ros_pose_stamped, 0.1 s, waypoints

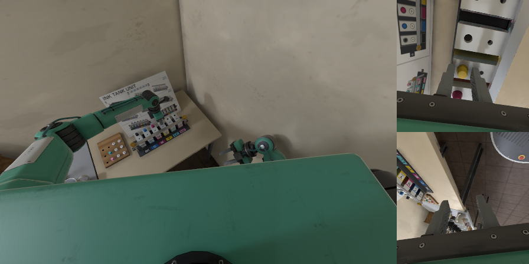R 316 -160 184, 4 67 -74, -82 -40 -41, 44. L 627 190 105, 0 0 -100, -88 -47 0, 26. Base. Head -6 61. Camera 120 -7 826, 49 -5 -87, -11 -99 0
right_pose: {position: {x: 0.3156, y: -0.1600, z: 0.1840}, orientation: {x: -0.823, y: 0.438, z: 0.149, w: 0.328}}
right_gripper: {position: 0.0438}
left_pose: {position: {x: 0.6273, y: 0.1900, z: 0.1052}, orientation: {x: -0.858, y: 0.514, z: 0.001, w: 0.001}}
left_gripper: {position: 0.0260}
base: {forward: 0.0000, left: 0.0000, turn_left: 0.000}
head: {pan: -0.106, tilt: 1.058}

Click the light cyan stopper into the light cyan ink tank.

right_pose: {position: {x: 0.3156, y: -0.1594, z: 0.1840}, orientation: {x: -0.825, y: 0.439, z: 0.148, w: 0.325}}
left_pose: {position: {x: 0.6273, y: 0.1901, z: 0.1152}, orientation: {x: -0.857, y: 0.515, z: 0.005, w: -0.004}}
base: {forward: -0.0001, left: 0.0001, turn_left: 0.001}
head: {pan: -0.088, tilt: 1.058}
